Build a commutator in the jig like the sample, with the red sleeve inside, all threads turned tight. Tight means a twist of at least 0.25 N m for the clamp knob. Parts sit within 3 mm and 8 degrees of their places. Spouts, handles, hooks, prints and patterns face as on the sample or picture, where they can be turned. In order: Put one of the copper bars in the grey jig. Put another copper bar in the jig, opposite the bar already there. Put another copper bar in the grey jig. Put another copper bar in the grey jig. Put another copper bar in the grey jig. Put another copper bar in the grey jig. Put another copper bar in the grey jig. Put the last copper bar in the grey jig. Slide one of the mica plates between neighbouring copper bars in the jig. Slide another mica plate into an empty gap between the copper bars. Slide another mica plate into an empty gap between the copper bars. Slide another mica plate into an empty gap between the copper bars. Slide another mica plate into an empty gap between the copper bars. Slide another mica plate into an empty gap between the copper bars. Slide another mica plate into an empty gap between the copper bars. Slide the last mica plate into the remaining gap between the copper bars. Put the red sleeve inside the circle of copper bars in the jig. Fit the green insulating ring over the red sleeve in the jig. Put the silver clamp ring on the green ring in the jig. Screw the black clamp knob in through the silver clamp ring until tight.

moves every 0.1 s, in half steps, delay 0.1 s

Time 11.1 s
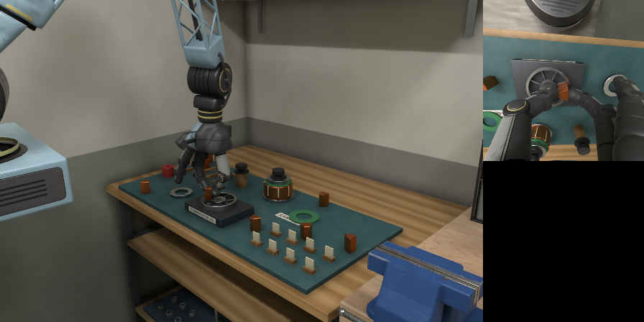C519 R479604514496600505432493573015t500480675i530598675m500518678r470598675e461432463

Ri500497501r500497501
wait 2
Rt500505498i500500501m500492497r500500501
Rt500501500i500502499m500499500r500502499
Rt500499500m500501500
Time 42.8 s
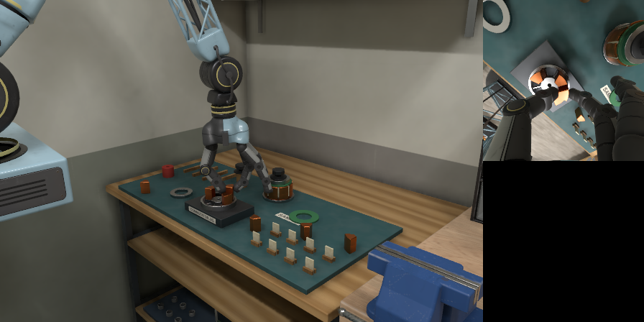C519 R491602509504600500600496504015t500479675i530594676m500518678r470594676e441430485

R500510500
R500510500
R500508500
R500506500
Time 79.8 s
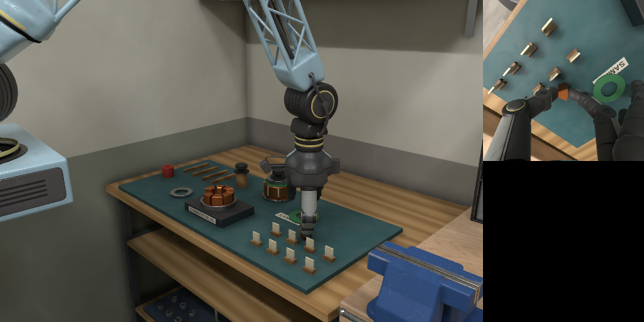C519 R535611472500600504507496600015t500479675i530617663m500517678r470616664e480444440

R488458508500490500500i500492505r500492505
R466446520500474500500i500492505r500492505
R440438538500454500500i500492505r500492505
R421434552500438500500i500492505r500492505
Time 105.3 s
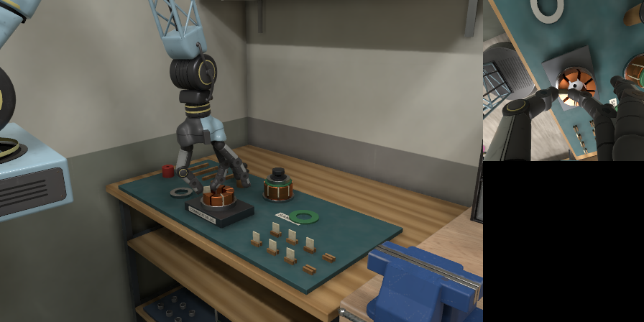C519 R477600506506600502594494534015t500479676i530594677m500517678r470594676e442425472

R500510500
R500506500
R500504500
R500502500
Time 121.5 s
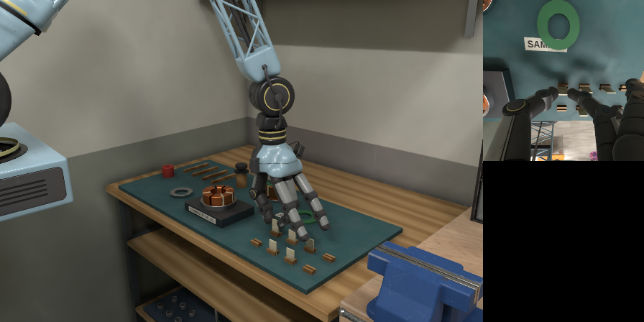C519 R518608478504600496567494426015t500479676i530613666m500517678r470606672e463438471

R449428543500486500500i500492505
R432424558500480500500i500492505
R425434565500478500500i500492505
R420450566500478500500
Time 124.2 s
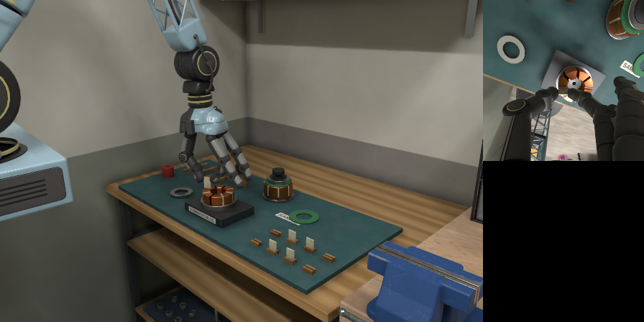C519 R477597512504600497591495459015t500479676i530599675m500517678r470603674e432425483

R500516498
R500518498
R500516500
R500516500
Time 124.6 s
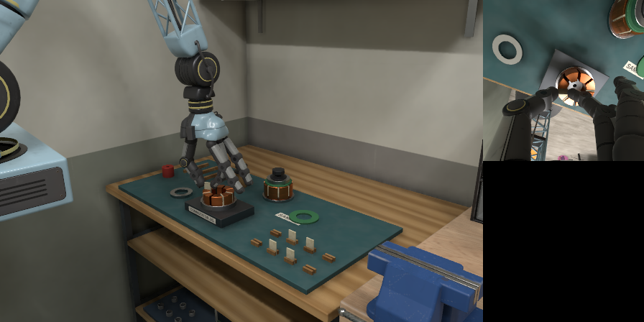C519 R477600512504600497591495459015t500479676i530599675m500517678r470603674e433426484

R500512500
R500510500
R500506500
R500504500
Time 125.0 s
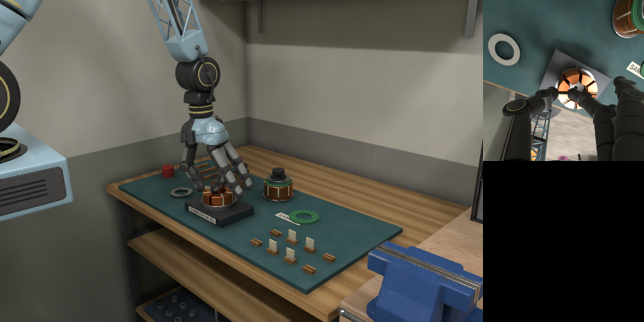C519 R477602512504600497591495459015t500479676i530599675m500517678r470603674e435428486

R500502500
hold
hold
hold
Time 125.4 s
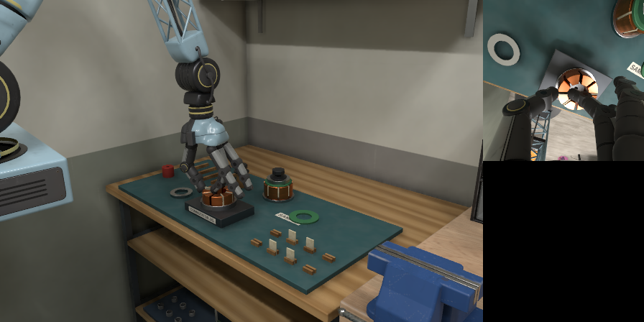C519 R477603512504600497591495459015t500479676i530599675m500517678r470603674e435428486

Rt500503499m500495499r500503498
Rt500499500m500499500r500501500
Rm500501500
Rt500499500
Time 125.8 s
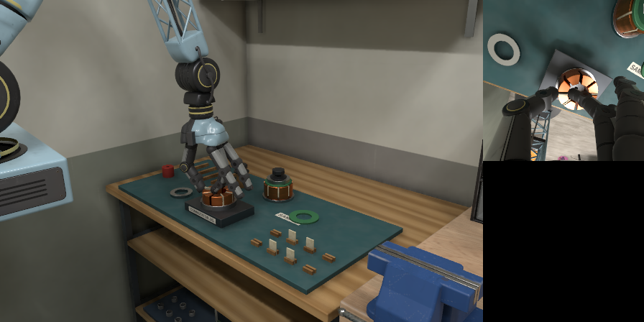C519 R477603512504600497591495459017t500478676i530599675m500518679r470602674e435428486

Rt500499500m500501500
Rt500499500i500502499m500501500
Rt500496500i500505497m500505500r500503498
hold
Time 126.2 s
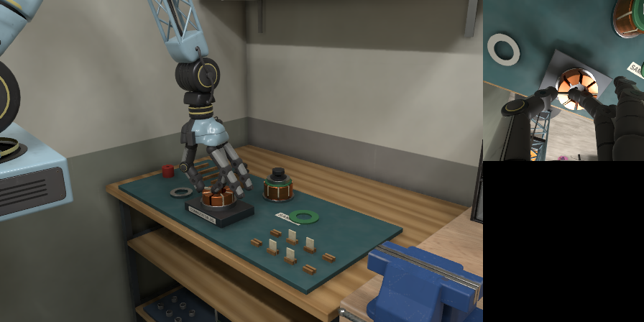C519 R477603512504600497591495459020t500476676i530601674m500520679r470603673e435428486

Rt500498500i500510494m500503500r500509494
Ri500514491r500514490
R500492500i500514490r500513491
R500476500i500511492r500511491
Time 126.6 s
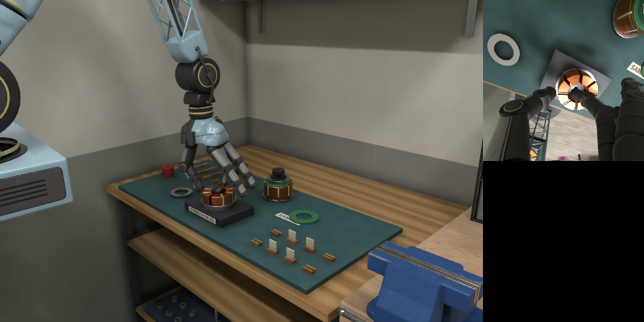C519 R477602512504600497591495459026t500474676i530615665m500523679r470616664e435428486

R500464500r500508493e484478475
R500460500i500505495r500505496
R508470487500502500500i500505496
R522484470500508500500i500505496r500505496
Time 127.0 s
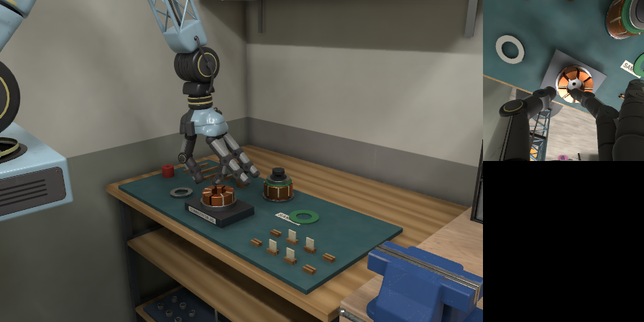C519 R478595512505600497591495459026t500474676i530618663m500523679r470622660e432424481

R537496444500514500500
R551500422500518500500i500505496
R557500411500518500500i500503497r500501499
R560500409500520500500r500502498
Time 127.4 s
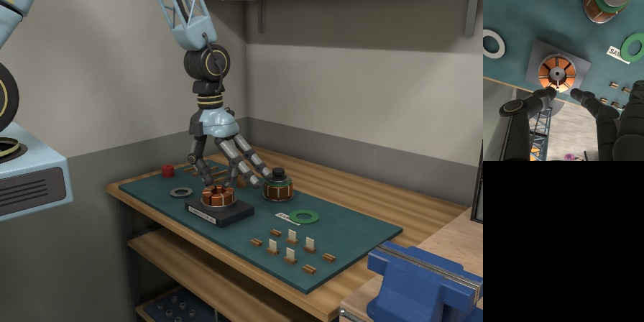C519 R485595500504600497587495451026t500474676i530623658m500523679r470623659e435423477

R560500409500520500500i500502498
R560500409498520498500i500504496
R560500409498520498500i500504496r500503497
R559500411500520500500
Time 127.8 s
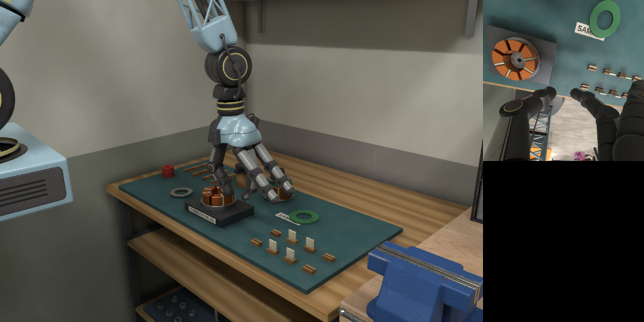C519 R498595482504600496579494439026t500474676i530622659m500523679r470622659e443423468

R560510409500520500500i500504496
R560530409498520500500
R554546421498518498500
R542552441500514498500
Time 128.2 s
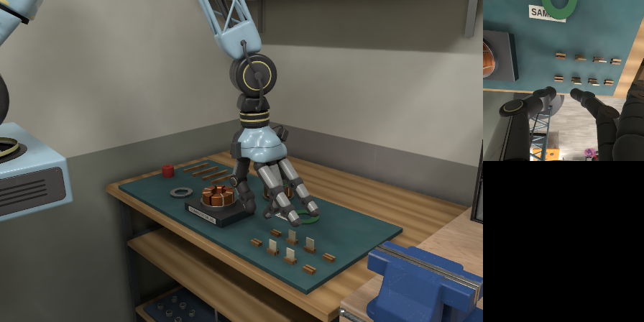C519 R511600462503600496569494427026t500474676i530622660m500523679r470622659e456428460

R525538462500508498500
R509520483
R500504498
hold
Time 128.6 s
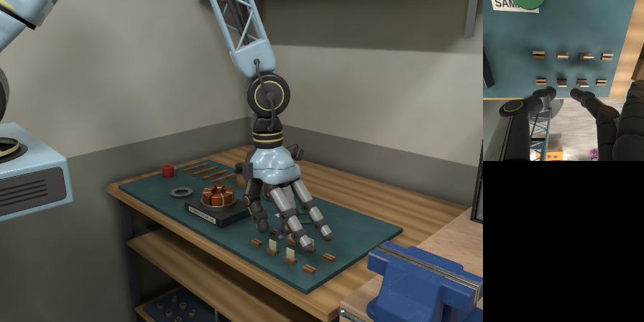C519 R515605457504600496566494425026t500474676i530622660m500523679r470622659e462432458

hold
hold
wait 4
R502510502
R506520503500498500500
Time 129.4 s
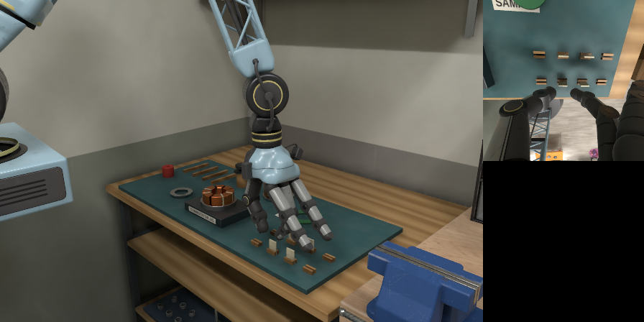C519 R514605457504600496566494425026t500474676i530622660m500523679r470622659e462431458

R506528503
R504526503500498500500
R502522502500498500500
R502514502
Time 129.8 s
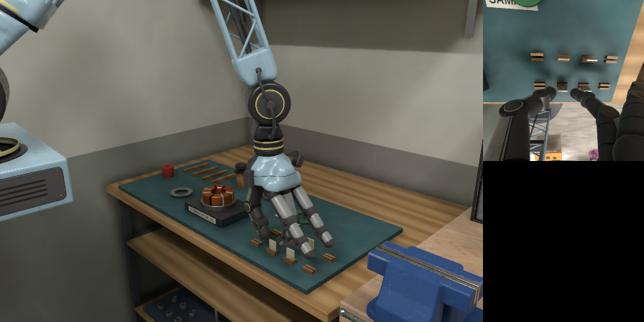C519 R515610457504600496567494426026t500474676i530622660m500523679r470622659e466435459

hold
R500502500
hold
hold
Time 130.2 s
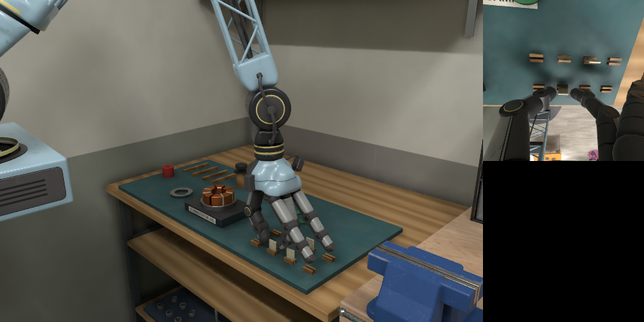C519 R515612458504600496567494426026t500474676i530622660m500523679r470622659e467436459

hold
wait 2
Rt500504500i500503497m500495500r500502498
Rt500505500m500494500
Rt500505500m500494500
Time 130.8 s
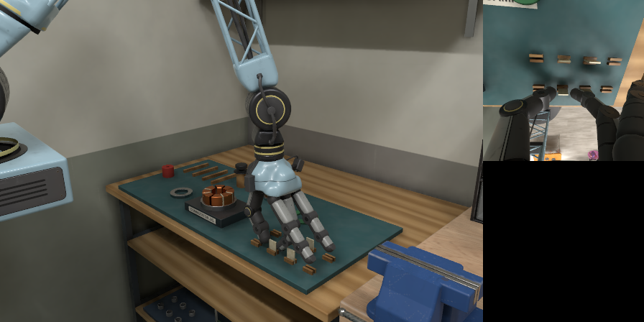C519 R515612458504600496567494426023t500476676i530622660m500521679r470622659e467436459

Rt500505500m500493499
Rt500501500m500497499
Rt500504498i500502498m500493497r500501499
Rt500506498i500497503m500490496r500497503
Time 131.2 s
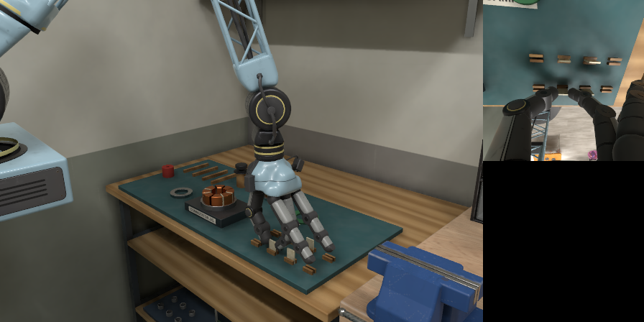C519 R515612458504600496567494426017t500478676i530621660m500518679r470621660e467436459

Ri500493505r500493506
R500490500t500507498i500492506m500490497r500491507
R500474500i500492506r500492506
R492452511500508500500t500506498i500492505r500494504
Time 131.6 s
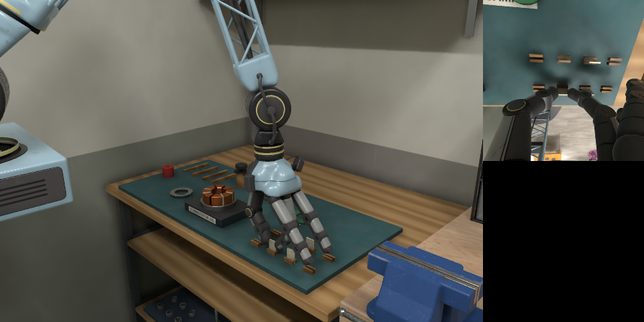C519 R515611458504600496567494426015t500479676i530614666m500517678r470614666e466435459

R476436532500524500500i500492505m500490496r500496503e435458518
R460430551500538500500i500495503r500496503e424454526
R452436562500546500500i500494504r500495503e423456522
R451442564498548500500i500494503r500499501e427462521
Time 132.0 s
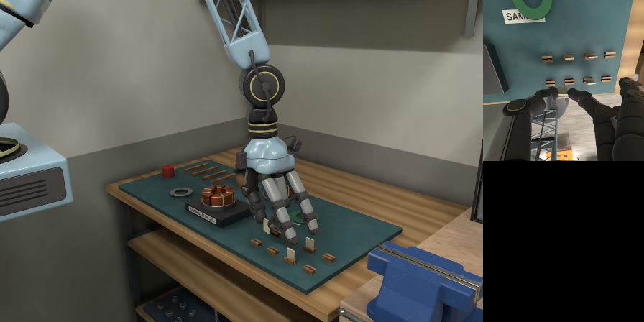C519 R511600463503600496556494417015t500479676i530606671m500517678r470609669e456428462

R448454570498550502500
R444464573500552502500i500498501r500499500
R441478574500556502500i500497501r500499500
R441490576500560500500
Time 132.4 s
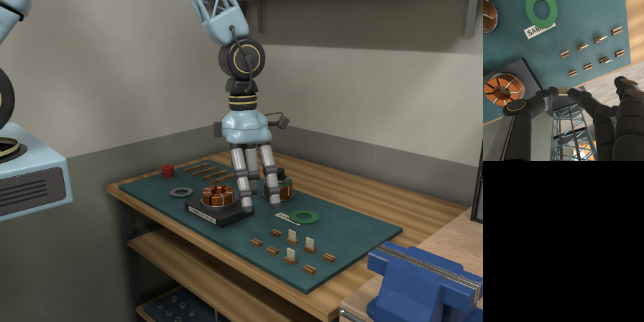C519 R499589479501600494519494402015t500479676i530600674m500517678r470606671e438421470

R438498582500562500500r500496502
R435500585500564500500i500497501r500494503
R441508578500558500500
R454528561500546500500i500498501r500495503
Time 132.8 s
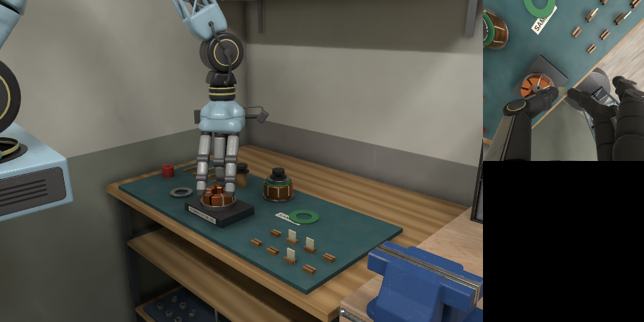C519 R486588495499600494475494403015t500479676i530596676m500517678r470602673e426422482

R473536538500528502500r500495502
R489522516
R497504504502502500500
Rr500498501
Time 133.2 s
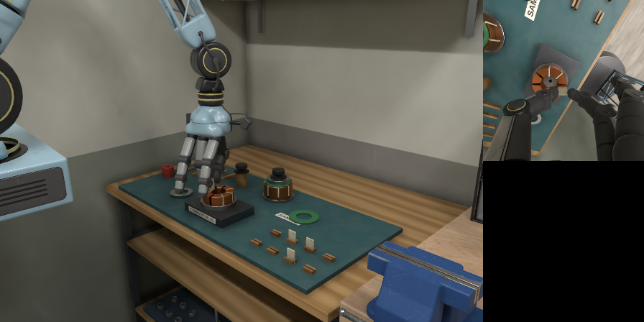C519 R481594502497600494458493409015t500479676i530595676m500517678r470596676e426425488

hold
R500502500500500500500
R500500500
hold
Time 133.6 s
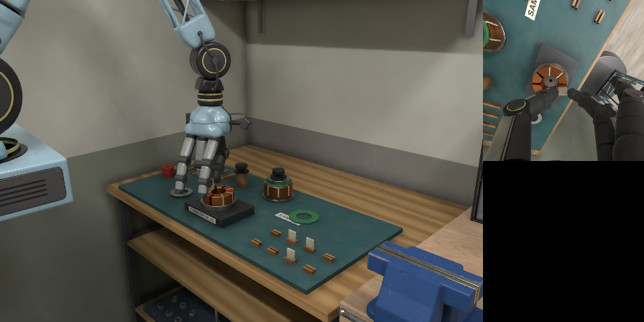C519 R480593502498600495458494409015t500479676i530595676m500517678r470595677e426425487

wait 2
R500504498
R500508498500502498500
R500512498
R500512498
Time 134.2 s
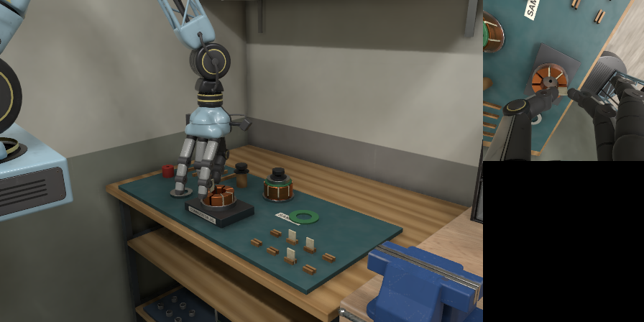C519 R481594502498600495458494410015t500479676i530595676m500517678r470594677e426426488

R500512498
R500512498
R500514500
R500518500500502500500
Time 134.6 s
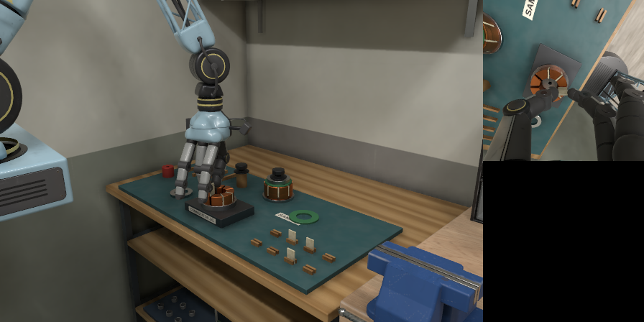C519 R481597502498600495457494410015t500479676i530595676m500517678r470594677e428427489

R500518500
R500518500
R500514500
R500512500
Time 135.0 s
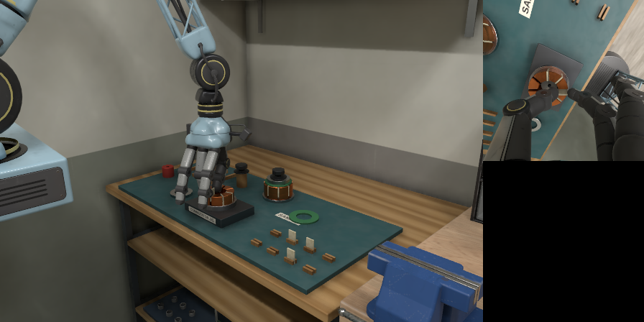C519 R481601502498600495456494410015t500479676i530595676m500517678r470594677e431429491

R500510500
R500508498
hold
R500502500
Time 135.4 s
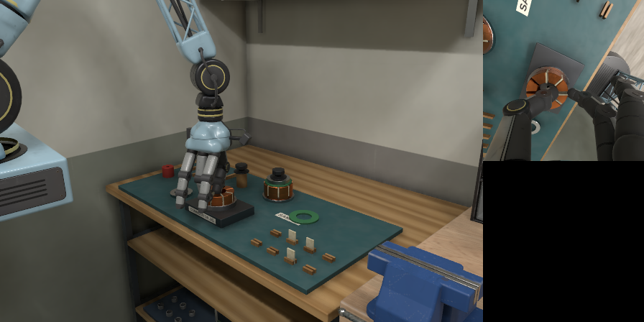C519 R481603502498600495457494410015t500479676i530595676m500517678r470594677e432430492

hold
hold
hold
Rt500503499m500495499
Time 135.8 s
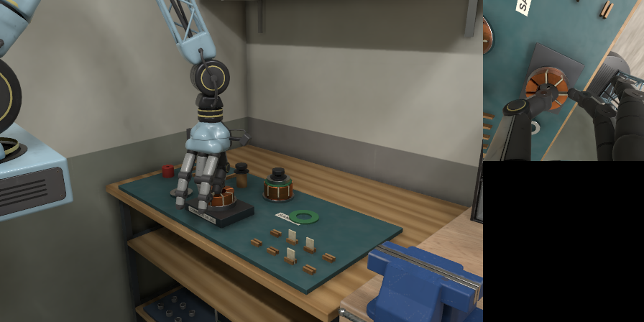C519 R481603502498600495457494410015t500479676i530595676m500517678r470594677e432430492

Rt500501500m500499500
Rt500499500m500501500
hold
Rt500498500m500500499
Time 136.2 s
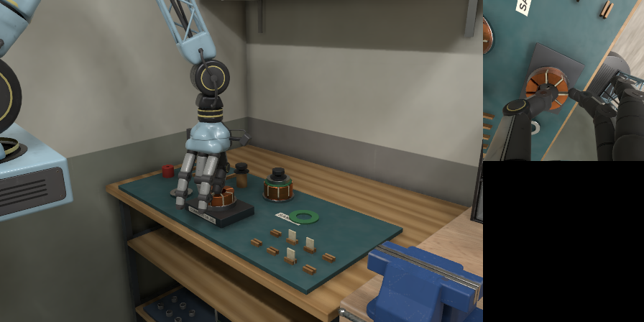C519 R481603502498600495457494410017t500478676i530595676m500519679r470594677e432430492

Rm500501500
Rt500495500m500504500
Rt500496500m500504500
Rt500498500i500509496r500509496
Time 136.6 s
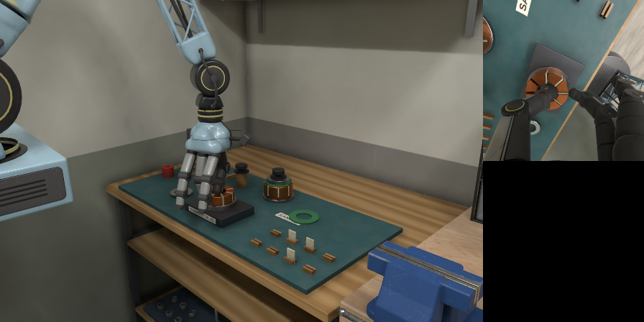C519 R481603502498600495457494410024t500474676i530595676m500522679r470594677e432430492

Ri500517491r500517491
R500490500i500519489r500523486
R500476500i500515490r500519487
R500464498i500512491r500512491
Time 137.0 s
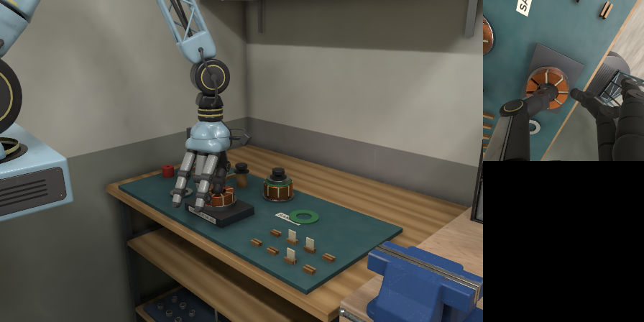C519 R481602502498600495457494410026t500474676i530611668m500523678r470613667e432430492

R500460500i500511491r500508493e478476478
R508470489500494500500
R524484470500482500500r500504497
R543496443500466502500i500502498
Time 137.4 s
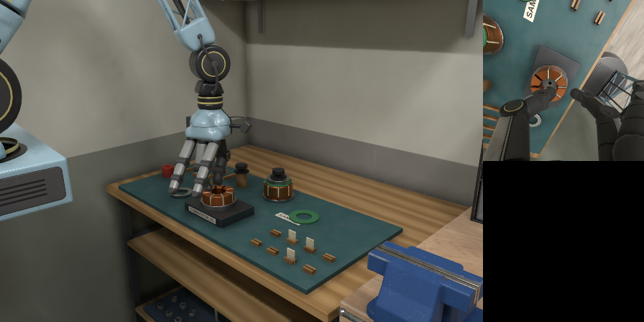C519 R482595499499600495461495408026t500474676i530623658m500523678r470624658e429425486

R559500426500454502500
R567500415500448500500
R567500413500446500500r500501499
R567500415500446500500r500502498
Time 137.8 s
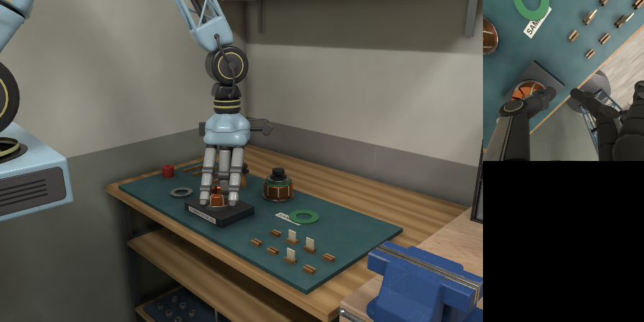C519 R495595483500600494496494400026t500474676i530624657m500523678r470623659e440425475

R567500415500448500500
R567500415500450500500
R565500416500450500500
R564506418500448500500
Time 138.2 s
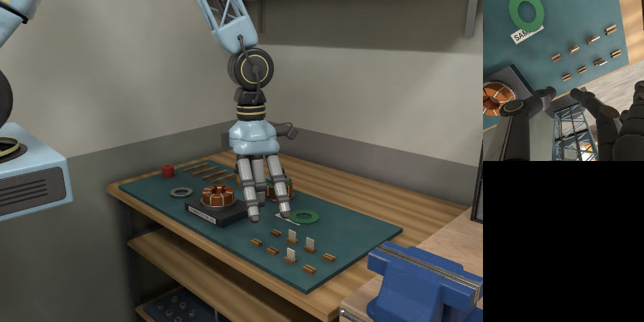C519 R509595466502600495532494405026t500474676i530624657m500523678r470623659e451425462

R564522418500450500500
R559538424500454500500
R548548438500462500500e562536463
R533544455500472498500e549532477
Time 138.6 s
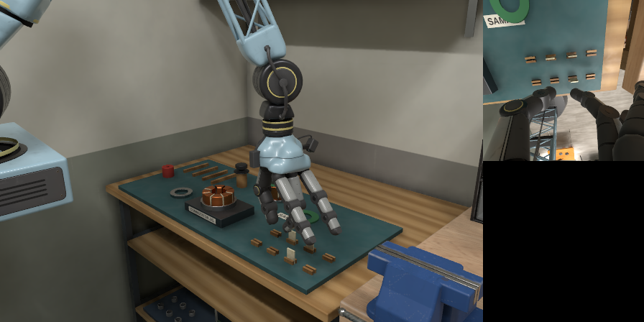C519 R520600452503600495558495419026t500474676i530624657m500523678r470623659e461429453

R516528479498486498500e527520489
Re509506496
hold
R500498502
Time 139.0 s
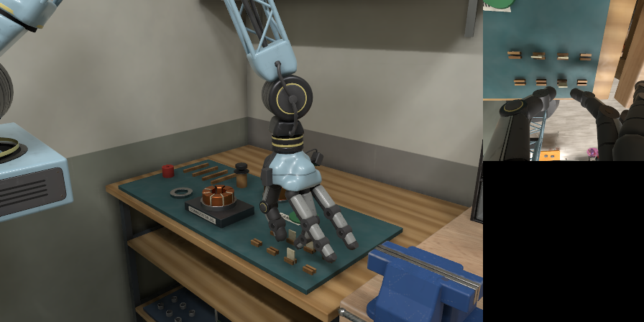C519 R523605448504600495566494425026t500474676i530624657m500523678r470623659e468433449

hold
hold
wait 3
R502510500500498500500
R502520500500496500500
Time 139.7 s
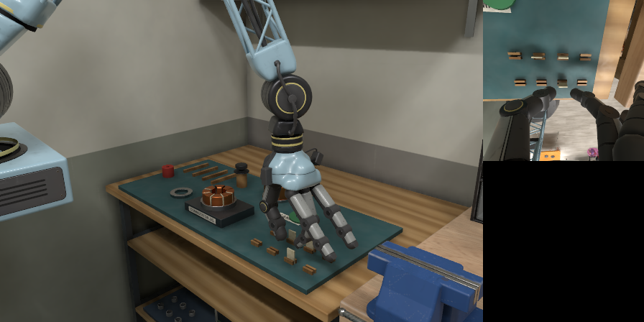C519 R523605448504600495565494425026t500474676i530624657m500523678r470623659e468433449

R502528500
R502528500502498500500
R502522500
R502514498500498500500
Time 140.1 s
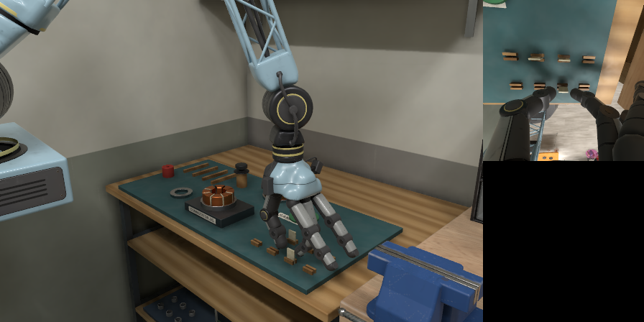C519 R524611448504600496567494426026t500474676i530624657m500523678r470623659e472437449

R500506500
hold
hold
hold
R500500500
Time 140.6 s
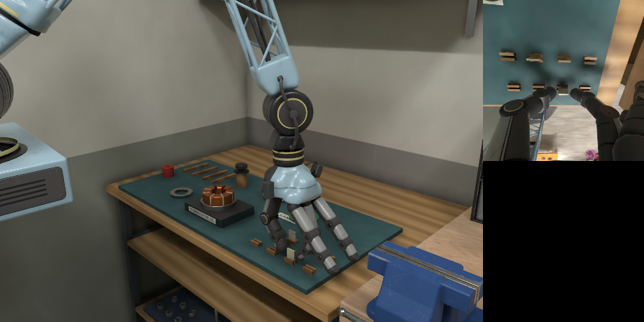C519 R524612448504600495568494427026t500474676i530624657m500523678r470623659e473438449

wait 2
Rt500505500m500495500r500502498
Rt500506500m500494500
Rt500506500m500494500
Rt500506500m500494500
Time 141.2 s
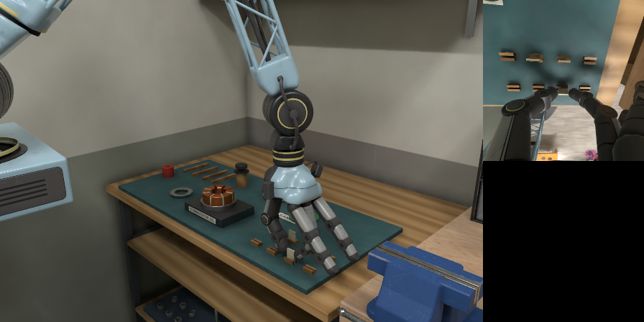C519 R524612448504600495568494426018t500478676i530624657m500519679r470622659e473438449

Rt500502499m500496498
Rt500505498i500496504m500492497r500500499
Rt500506497i500493506m500489495r500495504
Ri500493506m500490496r500492506
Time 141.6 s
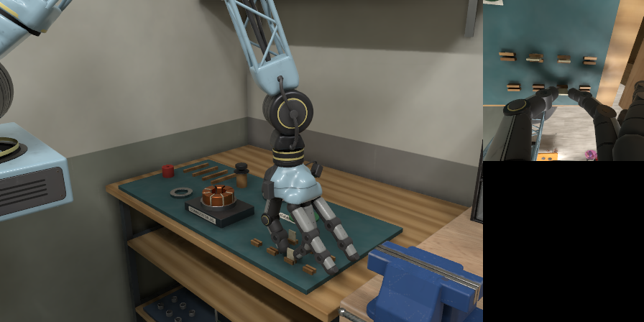C519 R524612448504600495568494426016t500479676i530623658m500518678r470620661e473438449

R500490500t500507497i500492506m500489496r500493505
R500474500t500507498i500492506m500490497r500495503
R494452511500492500500i500492506r500499501
R484436530500476500500i500492505
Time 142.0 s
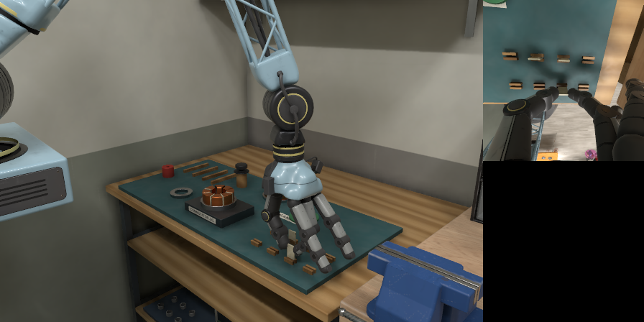C519 R524608448504600495568494427015t500480676i530614666m500518678r470606672e471436449

R472426552500458500500t500506498i500492505r500503498
R461424568500442500500i500492505
R457434577500434500500i500492505
R456450583500430502500
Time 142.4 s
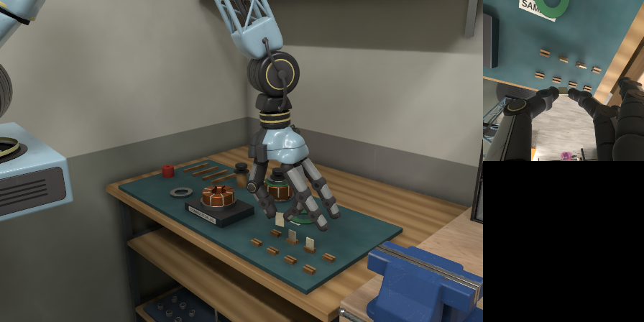C519 R517592461506600497590493457015t500480676i530603673m500518679r470606672e455424449

R456470583500430502500
R456488581500432502500
R454498581502432500500
R456500581502432500500
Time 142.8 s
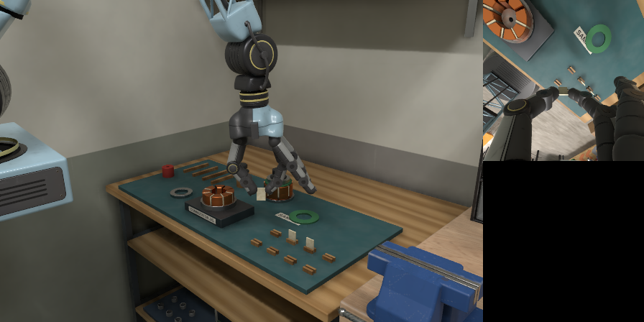C519 R507588478506600499600494505015t500480676i530600675m500518679r470606672e450421450

R456500581502432502500
R456500581502432502500
R456500583502432500500
R456500581502432500500
